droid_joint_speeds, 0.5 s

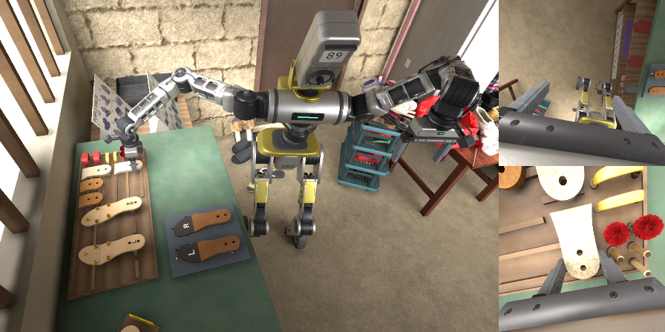R joints 90 128 -112 83 -90 64 30, 56 -691 811, 2 -8 -100, -97 -26 0, 57. L joints 154 33 -130 80 138 -103 33, 412 231 1230, 0 0 -100, 0 -100 0, 110. Torso joints 377. Base. Camera 983 -289 1787, -69 7 -72, 4 100 6

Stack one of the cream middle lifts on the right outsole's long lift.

[-0.08, 0.01, 0.13, 0.08, 0.01, 0.07, 0.06, 0.54, 0.00, 0.00, 0.00, 0.00, 0.00, 0.00, 0.00, 0.00, 0.000, 0.000, 0.000, 0.000]
